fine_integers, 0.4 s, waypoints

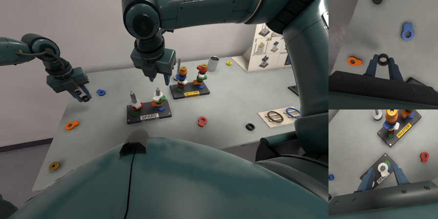R 416 -61 178, 30 -18 -94, -52 -85 0, 49. L 496 265 72, 1 0 -100, 34 -94 0, 28. Base. Head -11 53. Camera 102 -14 427, 58 -12 -80, -20 -98 0
41625,-6061,17805,28939,-8097,5145,4860,49557,26463,7224,30916,5499,208,2788,0,0,0,-1990,9315

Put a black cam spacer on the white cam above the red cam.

37713,-13955,17803,23893,-16646,4197,4910,46083,16739,12475,30897,5486,155,0,-21,-8,0,-2005,9293
